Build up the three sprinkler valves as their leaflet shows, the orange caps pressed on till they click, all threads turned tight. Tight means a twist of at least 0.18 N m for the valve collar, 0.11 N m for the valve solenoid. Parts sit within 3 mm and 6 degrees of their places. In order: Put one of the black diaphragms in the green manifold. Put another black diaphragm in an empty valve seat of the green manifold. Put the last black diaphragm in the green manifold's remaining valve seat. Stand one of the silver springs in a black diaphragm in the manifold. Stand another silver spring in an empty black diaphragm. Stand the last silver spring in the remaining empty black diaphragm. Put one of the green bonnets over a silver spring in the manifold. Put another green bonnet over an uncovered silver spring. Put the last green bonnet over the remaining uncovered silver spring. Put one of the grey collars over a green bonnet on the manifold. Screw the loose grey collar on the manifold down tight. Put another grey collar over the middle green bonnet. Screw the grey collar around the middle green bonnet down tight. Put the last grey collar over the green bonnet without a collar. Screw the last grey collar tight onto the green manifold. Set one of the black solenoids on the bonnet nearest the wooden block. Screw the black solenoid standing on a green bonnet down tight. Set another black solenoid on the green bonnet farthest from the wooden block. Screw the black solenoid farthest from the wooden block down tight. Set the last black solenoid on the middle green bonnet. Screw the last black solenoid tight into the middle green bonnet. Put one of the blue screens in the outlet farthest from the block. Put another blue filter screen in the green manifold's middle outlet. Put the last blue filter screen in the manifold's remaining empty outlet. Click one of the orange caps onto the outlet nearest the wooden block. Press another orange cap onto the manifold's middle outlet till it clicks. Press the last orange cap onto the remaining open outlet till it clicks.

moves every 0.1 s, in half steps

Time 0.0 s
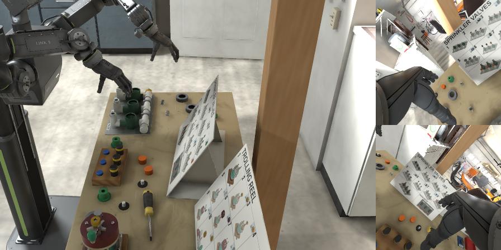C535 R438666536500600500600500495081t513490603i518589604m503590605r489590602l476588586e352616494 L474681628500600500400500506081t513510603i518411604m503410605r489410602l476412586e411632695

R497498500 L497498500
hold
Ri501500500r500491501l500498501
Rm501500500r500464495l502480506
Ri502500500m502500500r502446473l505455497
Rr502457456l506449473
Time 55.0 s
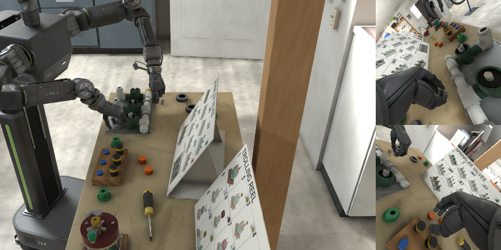C535 R432712554500600500598500520026t512520605i520559605m506559605r491534556l482533550e345656510 L459731632501600500479500598010t512473605i520450606m505452605r492466548l482466543e432657720

L375452512500514503500e474468538
L380470511500514503500i498510497e479478529
L407494509500512503500r500499499e487492521
L438512507
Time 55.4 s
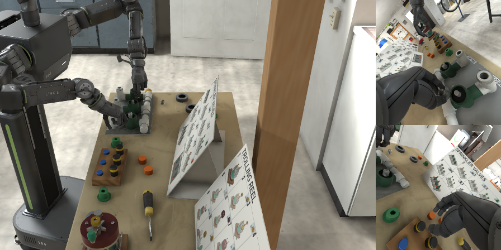C535 R432712554500600500598500520026t512520605i520559605m506559605r491534556l482533550e345656510 L441725634501600500486500599009t512473605i521450606m505452605r491465547l482465543e429653725

L468516504
Lt502489497i498509497m500503499r500499500
Lt502491498i498508497m500502500
Lm500502499
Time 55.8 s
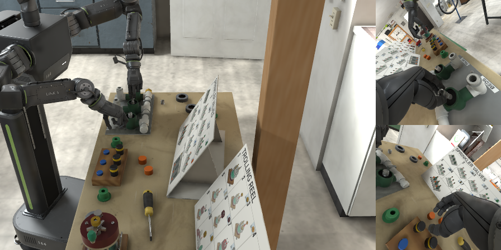C535 R432712554500600500598500520026t512520605i520559605m506559605r491534556l482533550e345656510 L438727634500600500488500599010t512473605i520450606m505452605r492464547l482465543e429654726

hold
hold
hold
L498500499
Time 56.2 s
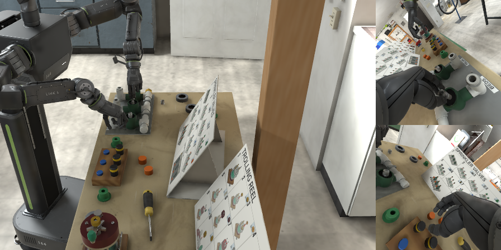C535 R432712554500600500598500520026t512520605i520559605m506559605r491534556l482533550e345656510 L438727634500600500488500599010t512474605i520451606m505452605r492464547l482465543e429654725

L498504499
L498508499
L498510499
L497512500
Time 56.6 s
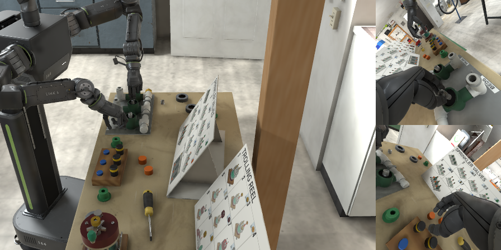C535 R432712554500600500598500520026t512520605i520559605m506559605r491534556l482533550e345656510 L438728634500600500488500599010t512474605i520451606m505452605r492464547l482465543e429654725

L497514500
L499516502
L499514502
L499514502t503489497m501501500
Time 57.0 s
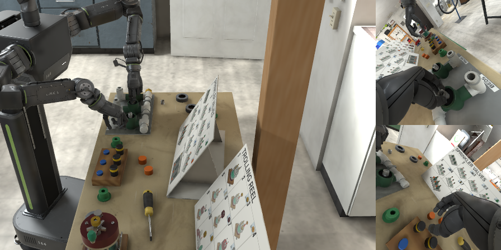C535 R432712554500600500598500520026t512520605i520559605m506559605r491534556l482533550e345656510 L438731634500600500488500599010t512474605i520451606m505452605r492464547l482465543e430656724

L497514500
L497512500
hold
hold
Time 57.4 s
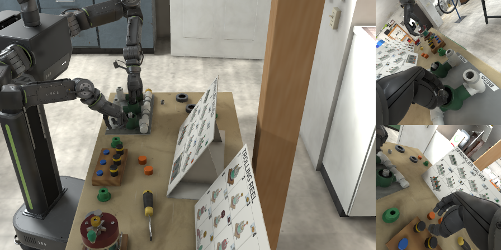C535 R432712554500600500598500520026t512520605i520559605m506559605r491534556l482533550e345656510 L438732634500600500488500599010t512474605i520450606m506452605r492464547l482465543e430657724

hold
L499500502500498500500t501493498i499506498
L499498502500496500500t500498500i500502500m500501500
Lt500501500i500499500m500499500
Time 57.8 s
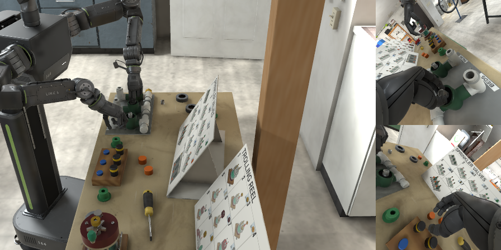C535 R432712554500600500598500520026t512520605i520559605m506559605r491534556l482533550e345656510 L438732634500600500487500599012t512475605i521450606m506452605r492464547l482465543e430657724

Lt500501500i500499500m500498500
L497496500t500502500i499498500m500497500
L497492500t500502500i499497500m500497500
L497484500500502500500t500505500i499493500m500493500r500500501l500500501
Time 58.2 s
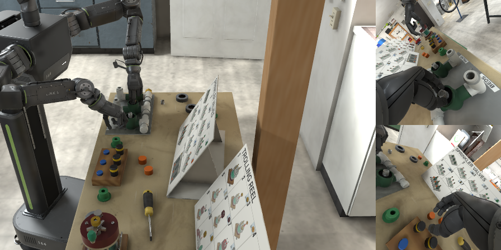C535 R432712554500600500598500520026t512520605i520559605m506559605r491534556l482533550e345656510 L438732634500600500486500599017t512477605i520447606m506448605r492464547l482465543e430657724

L500472503500506500500t501509499i500489499m500489500r500501504l500501503
L515456513500510500500t501507499m500490500r500503504l501503503
L535446526500516500500r500501504l500501503
L561450542500520500500r500500503
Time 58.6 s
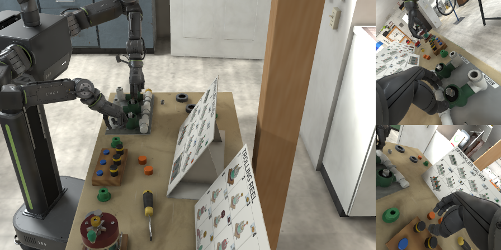C535 R432712553500600500598500520026t512520605i520559605m506559605r491534556l482533550e345656510 L441725636500600500492500600035t513484604i520437605m506437605r492466551l482467546e428654726

L580464554500524500500r500500503l500500501
L593486563500524500500l500500501
L596504565498526499500r500500502l500500501
L594526564498526499500r500500502l500500501
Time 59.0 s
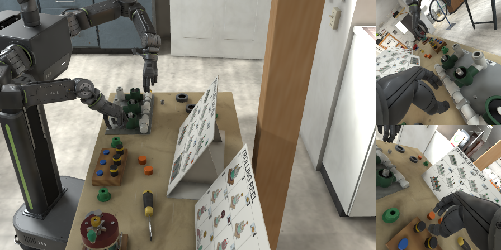C535 R432712554500600500598500520026t512520605i520559605m506559605r491534556l482533550e345656510 L456723645500600500506500600036t513485604i520437605m506437605r492466554l481467548e426658731

L589544561498526499500l501501503
L572564550500524500500
L556576539501522498500
L534570525501518498500e519534474
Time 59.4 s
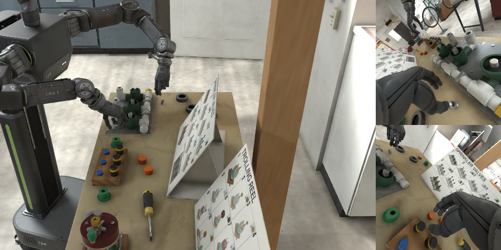C535 R432712554500600500598500520026t512520605i520559605m506559605r491534556l482533550e345656510 L467733653500600500519500598036t513485604i520437605m506437605r492466556l482468550e428665729

Re506496502 L517556515501514498500
L505532506
hold
hold
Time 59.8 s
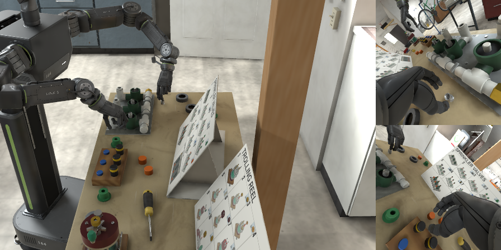C535 R432712554500600500598500520026t512520605i520559605m506559605r491534556l482533550e345656510 L469739654500600500523500597036t513485604i520437605m506437605r492466556l482468550e429668726

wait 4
L498498499
hold
hold
L500512500t500495500i500505500m499505500
L500526500
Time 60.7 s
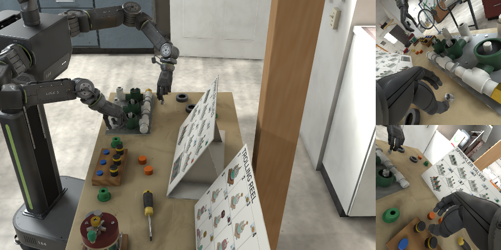C535 R432712554500600500598500520026t512520605i520559605m506559605r491534556l482533550e345656510 L469739654500600500523500597034t513484604i520438605m506438605r492466556l482468550e430668726

L499538502i500505500m500505500
L497540500t500496500i500505500m500505500
L497530500i500505500m500505500
Lt500497500i500506500m500505500
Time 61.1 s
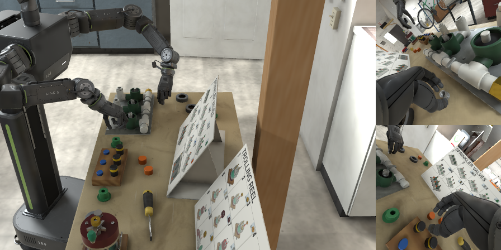C535 R432712554500600500598500520026t512520605i520559605m506559605r491534556l482533550e345656510 L469745654500600500523500597021t513479604i520445605m505445606r492466556l482468550e430671725

Lt500497500i500506500m500506500
Lt500496500i500506500m500506500
Li500506500m500506500
Lt500501500i500503499m500506499
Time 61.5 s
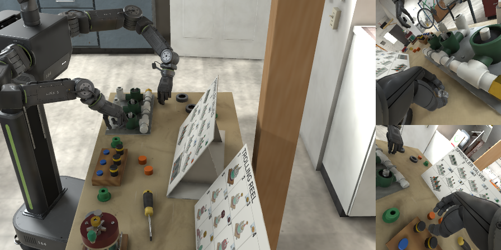C535 R432712554500600500598500520026t512520605i520559605m506559605r491534556l482533550e345656510 L469746654500600500523500597013t513476604i520451606m505452606r492466556l482468550e430672725

Lt500499500m500501499
Lt500493499i499503499m500502499r500500499l500500499
Lt501487497i499504499m500502498r500500497l500500498
Lt501486496i499506498m500505498l501500498
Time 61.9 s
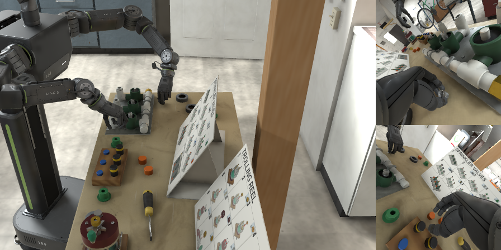C535 R432712554500600500598500520026t512520605i520559605m506559605r491534556l482533550e345656510 L469746654500600500523500597011t512476605i520451606m505453605r492466554l482468549e430672725

Ll501500498
Li498508497m499507497r500500498l501500498
L499496502r500500498
L499486502r500500498l500500498
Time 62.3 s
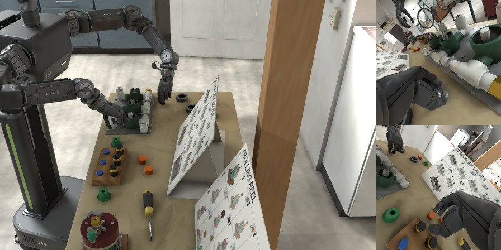C535 R432712554500600500598500520026t512520605i520559605m506559605r491534556l482533550e345656510 L469746654500600500523500597010t512475604i520452605m505453605r492466552l483468547e430672725

L496472502
L480448503i499508498m500505498r500500498l500500498
L462428507
L435418514
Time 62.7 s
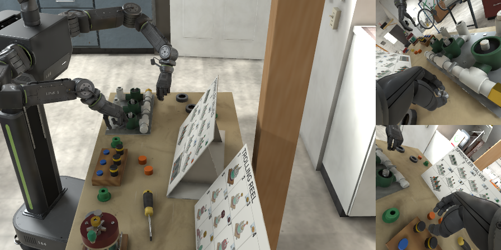C535 R432712554500600500598500520026t512520605i520559605m506559605r491534556l482533550e345656510 L467739654500600500523500597010t512475604i520452606m505453605r492466550l483467545e429668728

L414418519t502487496m500506497r500499498l500499499
L396426523
L388436524e440474565
Re504498501 L385456525499500502500e437484563
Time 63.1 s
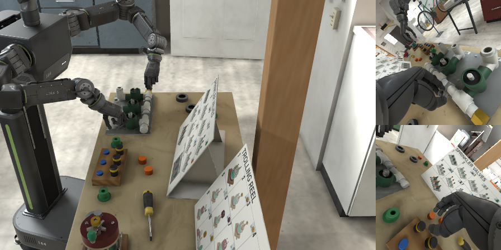C535 R432712554500600500598500520026t512520605i520559605m506559605r491534556l482533550e345656510 L453727658501600500523499597010t512475604i521452606m505453605r492465548l482467544e420663738

L391474524t502488497i498508497r499499499l500499499
L415496517
L445514511
L471516506
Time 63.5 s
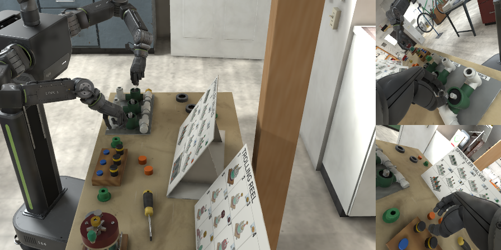C535 R431712554500600500598500520026t512520605i520559605m506559605r491534556l482533550e345655510 L439725661501600500523500597010t513475604i520452606m505454605r491464547l482466543e412663746

hold
L494504501
hold
hold
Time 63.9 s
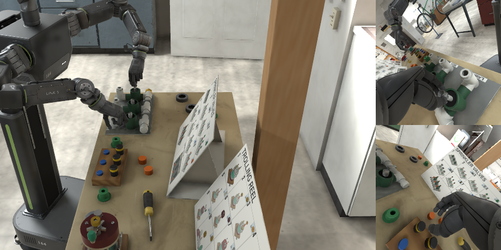C535 R432712554500600500598500520026t512520605i520559605m506559605r491534556l482533550e345655510 L437727661500600500523500597010t513475604i520452606m505454605r491464547l482466543e412664746

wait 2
L500502500
L500504500
L500508500t502487496m500505498l500499500
L498510499
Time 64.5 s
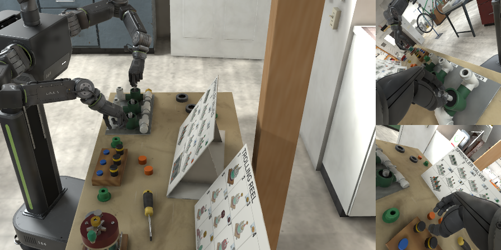C535 R432712554500600500598500520026t512520605i520559605m506559605r491534556l482533550e345655510 L437727661500600500523500597010t513475604i520452606m505453605r491464547l482465543e412664746

L497512500
L497514500
L497514500
L497514500
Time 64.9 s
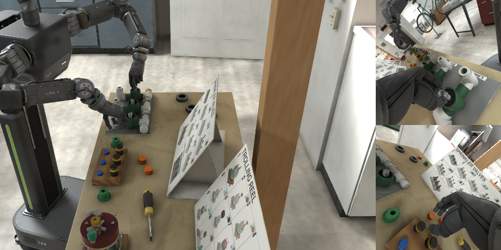C535 R432712554500600500598500520026t512520605i520559605m506559605r491534556l482533550e345655510 L437730661500600500523500597010t513475604i520452606m505453606r491464547l482465543e412664746

L497514500
L499514502
L499512502
L497508500
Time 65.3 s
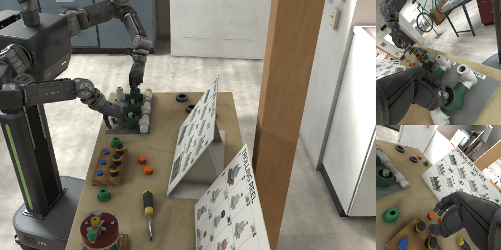C535 R432712554500600500598500520026t512520605i520559605m506559605r491534556l482533550e345655510 L437732661500600500523500597010t513475604i520452606m505453606r491464547l482465543e413665745

hold
hold
hold
hold
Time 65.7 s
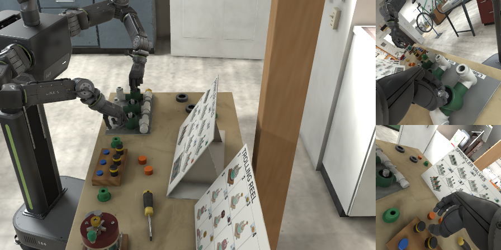C535 R432712554500600500598500520026t512520605i520559605m506559605r491534556l482533550e345655510 L437732661500600500523500597010t513475604i520452606m505453605r491464547l482465543e413665745

hold
R497502488t500496500i500505500m500504500 L500500500500498500500t502493499i499504499m500503499
R496506472500496500500t500490500i500510500m500510500 L500500500500496500500t500499500i500501500m500501500
R491514441500492500500t500489500i499511500m500511500 Lt500501500i500499500m500499500
R487522413500488500500 Lt500501500i500498500m500498500
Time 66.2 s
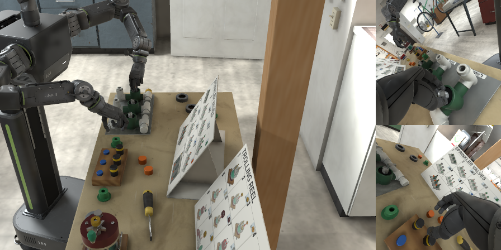C535 R431713550500600500598500522043t512512605i520567606m506567606r491534556l482533550e343657510 L437732661500600500522500598012t513477605i521451606m505453606r491464547l482465543e413665745

R484530389500486500500 L497496500500498500500t500502500i500498500m500497500
R484536377498484499500i500501500 L497492500t500502500i500497500m500497500
R484540369498484499500 L497482500500498500500t500507499i499490499m500490499r500501502l500500501
R483544368498482499500 L499468502500496500500t500507499i499489499m500489499r500502505l500502504
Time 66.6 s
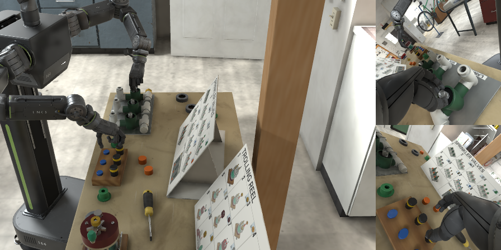C535 R429719531500600500595500530050t512508605i520570606m506571605r491534556l482533550e336661509 L437731661500600500521500598020t513480605i521447606m506448606r491465548l481465543e412665746

R483548368498482499500 L508444509500494500500t500504500m500491500r500500504l500501503
R483552371498482499500 L518422516500490500500t500500501r500500502l501502504
R484558379498484499500e522514501 L535404526500488500500t500499500i500499500r500500502l500500502e483490510
R485562395498484499500 L547398534500488500500t500499500e482478511
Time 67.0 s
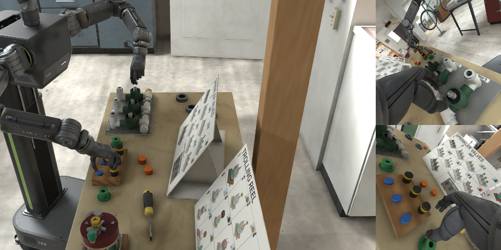C535 R427727511500600501592500539050t512508605i520570606m506571605r491534556l482533550e335665509 L440721662500600500516500599032t513483605i520439605m506439605r491466552l482467548e409663748

R491556424498488499500 L558398543500486500500l500500501e487478508
R494546454498492499500 L563400549500486500500r500500502l501500501e489474505
R497530478 L568410552500486500500
R496514492497498500500 L567424551500488500500r500500502l501500501
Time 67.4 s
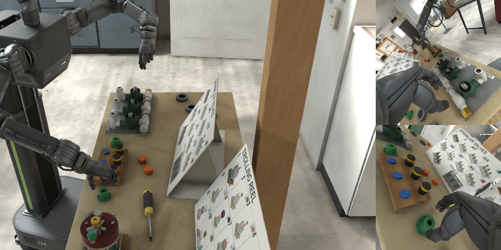C535 R426736501500600501590500544050t512508605i520570606m506571605r491534556l482533550e340667509 L450705669500600500509500600032t513483605i520439605m506439605r491466554l482467549e407660749

L554452542500490500500
L538480530
L520498517l500501501
L508502509501498498500
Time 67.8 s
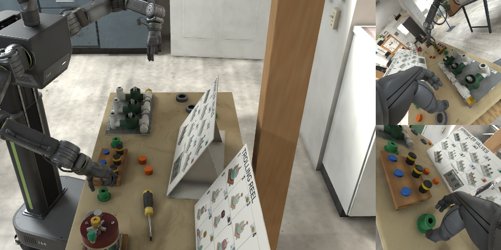C535 R426736500500600500590500545050t512508605i520570606m506571605r491534556l482533550e340667509 L457700675500600499505501600032t513483605i520439605m506439605r491466555l482467550e407659749

hold
hold
hold
R499512502t500504500i500495500m500495500
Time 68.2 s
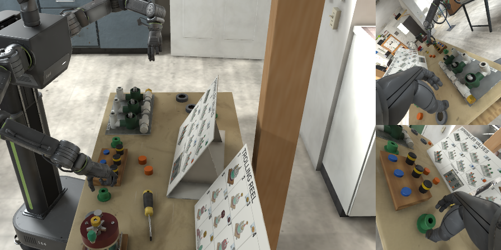C535 R426736500500600500590500545050t512508605i520570606m506570605r491534556l482533550e340667509 L458700675500600500504500600032t513483605i520439605m506439605r491466555l482468550e407659749

R500524500
R500536500t500504500m500495500
R502540501t500504500i500495500m500495500
R499530502t500504500i500495500m500494500
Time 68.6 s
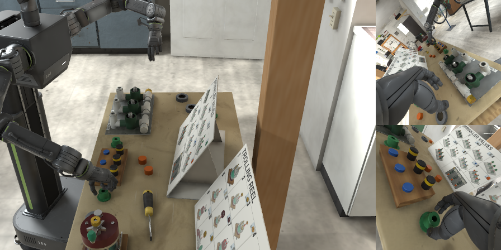C535 R426742500499600500589501545038t512513605i520564606m505564606r491534556l482533550e342669509 L458700675501600500504500600032t513483605i520439605m506439605r491466555l482468550e407659749

Rt500504500i500495500m500494500
Rt500505500i500494500m500494500
Rt500505500i500494500m500494500
Rt500505500i500494500m500494500
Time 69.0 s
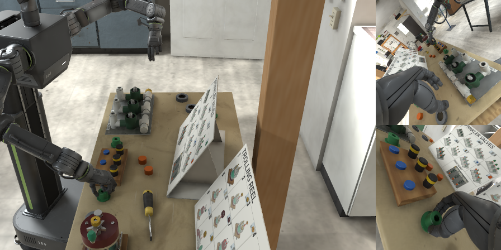C535 R426743500500600500589500545027t512517605i520558606m506557606r491534556l482533550e342670509 L458700675501600500504500600032t513483605i520439605m506439605r491466555l482468550e407659749

Rt500501500i500498500m500499500
Rt501508499i500497499m500497499r500500499
Rt501514497i499494498m500495497r500500497l500500498
Rt502518496i499492498m499493497
Ri499492498
R499496502t502517495i499491497m499492497r500500498l501500498
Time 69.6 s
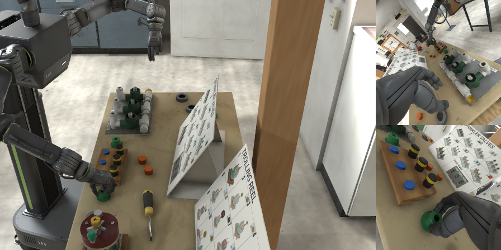C535 R426743500500600500590500545025t513519605i520557606m505556605r491534553l482533548e342670509 L458700675500600500504500600032t513483605i520439605m506439605r491466555l482468550e407659749

R499486502i499490497r500500498
R496470505r500500498l501500498
R485444521
R471422543t501517496r500500498l500500498
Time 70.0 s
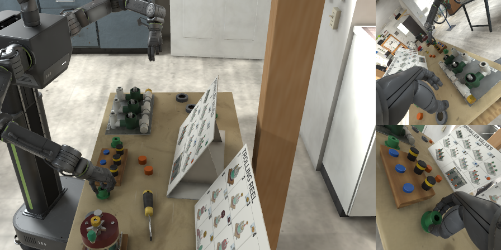C535 R426740501500600500590500544025t513519604i520557605m505555605r492534551l483533546e340668509 L458700675500600500504500600032t513483605i520439605m506439605r491466555l482468550e407659749

R463412574
R464414600
R471424620r500501498l500501498
R480436632
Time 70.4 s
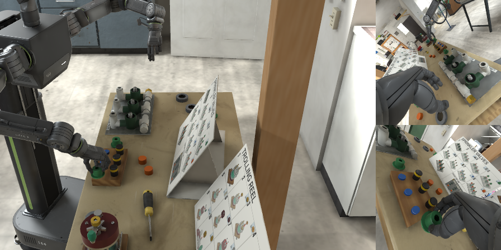C535 R420726514500600499590500544025t512519604i520557605m505555605r492534549l482534544e329666509 L458700675500600500504500600032t513483605i520439605m506439605r491466555l482468550e407659749

R489446641
R495456645e506486502
R500466649r500501499l500501500e526480499
R504472650e546476499
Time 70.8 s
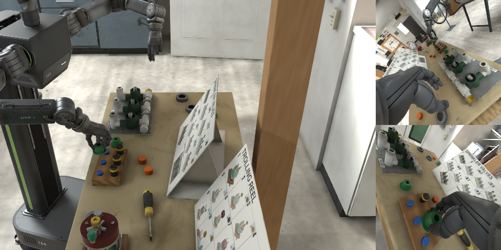C535 R419719537500600499590501544025t512519604i520557605m505555605r492535548l482535543e328664509 L458700675500600500504500600032t513483605i520439605m506439605r491466555l482468550e407659749

R509478650501498498500e566474501
R512484650e579468504
R516490651
R520494649
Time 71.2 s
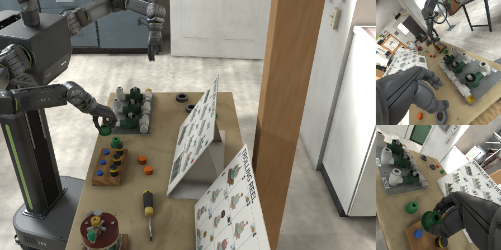C535 R422716560500600499589501545025t512519604i520557605m505555605r492535547l482535543e340659509 L458700675500600500504500600032t513483605i520439605m506439605r491466555l482468550e407659749

R524500649
R528504647
R535510645e644484554
R540516641e645496566
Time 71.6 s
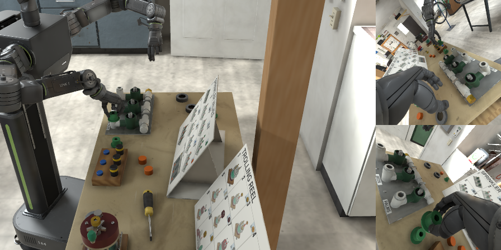C535 R426717584500600499589501545025t512519604i520557605m505555605r492535547l482535543e361655515 L458700675501600500504500600032t513483605i520439605m506439605r491466555l482468550e407659749

R549526633e639504577
R555530617
R551530587
R540524557
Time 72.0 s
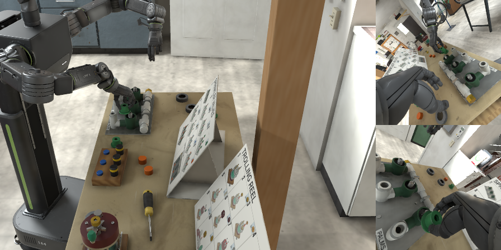C535 R435721603499600499589501545025t512519604i520557605m505555605r492535547l482535543e382656527 L458700676500600500504500600032t513483605i520439605m506439605r491466555l482468550e407659749

R524516528
hold
L497498498
hold
